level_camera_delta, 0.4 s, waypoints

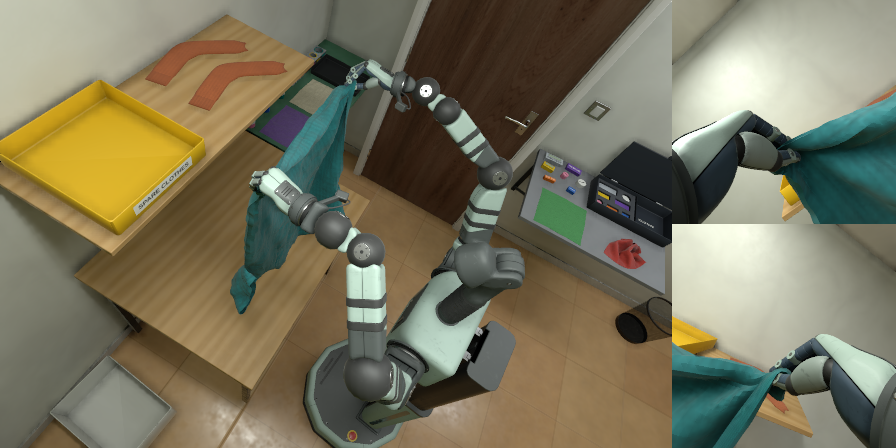R 167 651 851, -74 67 4, -56 -65 51, 0, tips 12 33 105, 18 41 105, 4 41 105, -10 39 102. L -24 649 495, -48 70 53, 65 69 -32, 0, tips 12 -31 105, 18 -42 106, 2 -41 106, -11 -38 103. Base. Camera 1429, 17 83 53, 98 -20 0

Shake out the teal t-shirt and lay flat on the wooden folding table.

R499502502501500500500t507536479i496479488m500490494r500500500 L500495500500499502500t506462478i497524487m503512493r500499500
